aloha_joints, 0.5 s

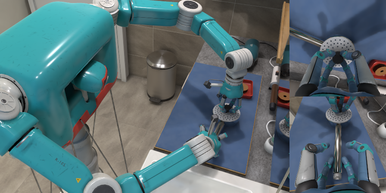R joints 52 12 -48 69 76 -53 95, 508 93 49, 9 77 -64, 64 -53 -55, 46, tips 0 -36 123, 35 0 123, 0 24 125, -24 0 125. L joints 70 48 -70 80 -97 83 -163, 532 255 71, 0 0 -100, -88 47 0, 21, tips 0 17 123, 17 0 123, 0 -17 123, -17 0 124. Torso joints 490. Base. Camera 544 -600 832, -28 70 -66, 93 36 -2
[1.225, 0.845, -1.230, 1.397, -1.687, 1.445, -2.849, 0.16, 0.000, 0.017, 0.123, 0.017, 0.000, 0.123, 0.000, -0.017, 0.123, -0.017, 0.000, 0.124, 0.912, 0.212, -0.833, 1.213, 1.326, -0.923, 1.657, 0.36, 0.000, -0.036, 0.123, 0.035, 0.000, 0.123, 0.000, 0.024, 0.125, -0.024, 0.000, 0.125, 0.490, 0.000, 0.000, 0.000]

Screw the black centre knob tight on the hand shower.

[1.226, 0.847, -1.228, 1.401, -1.685, 1.448, -2.847, 0.22, 0.000, 0.022, 0.124, 0.021, 0.000, 0.124, 0.000, -0.021, 0.123, -0.021, 0.000, 0.124, 0.911, 0.211, -0.833, 1.211, 1.326, -0.922, 1.656, 0.25, 0.000, -0.036, 0.123, 0.036, 0.000, 0.124, 0.000, 0.016, 0.123, -0.016, 0.000, 0.123, 0.490, 0.000, 0.000, 0.000]
